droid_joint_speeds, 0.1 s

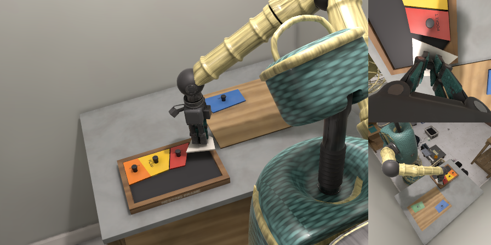R joints 125 16 49 106 -60 -56 15, 676 34 97, 0 0 -100, 81 -58 0, 15. Torso joints 562. Camera -425 404 1129, 74 -22 -64, -39 -91 -14

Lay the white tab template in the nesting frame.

[-0.10, -0.05, 0.08, -0.01, -0.11, 0.00, -0.40, 1.00, -0.013]
